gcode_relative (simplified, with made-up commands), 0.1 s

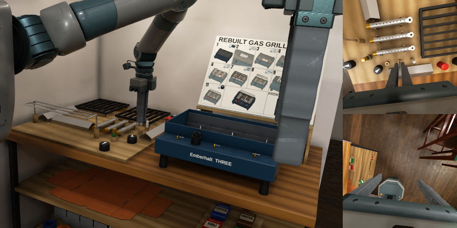R 668 -94 361, 0 0 -100, 0 -100 0, 128. L 185 727 74, -1 1 -100, 13 99 1, 10. Base. Camera 644 -469 468, -26 92 -27, 95 29 8

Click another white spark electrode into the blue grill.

T2 G91 G1 X8.1 Y-3.2 Z20.4 A0.0 B0.0 C0.0 S0.4
